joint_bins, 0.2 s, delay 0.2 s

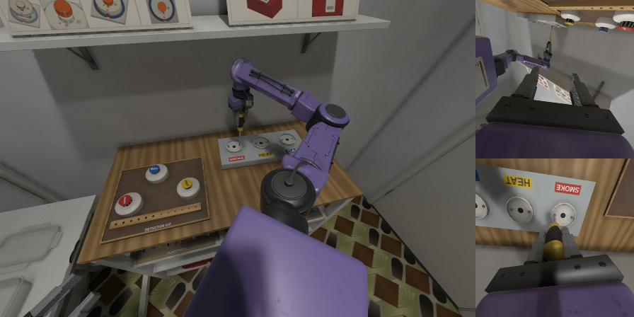R joints 85 103 105 95 -44 -124 70, 355 -611 211, 0 0 -100, 56 83 0, 30. L joints 79 74 76 122 14 -47 -103, 396 81 194, 0 -100 -6, 100 0 -1, 60. Torso joints 804. Base. Head -62 49. Camera 86 -70 647, 30 -58 -76, -89 -46 0

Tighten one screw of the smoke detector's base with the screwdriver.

139 128 119 128 126 126 45 56 128 128 128 128 128 128 128 164 128 128 128 128 128 128
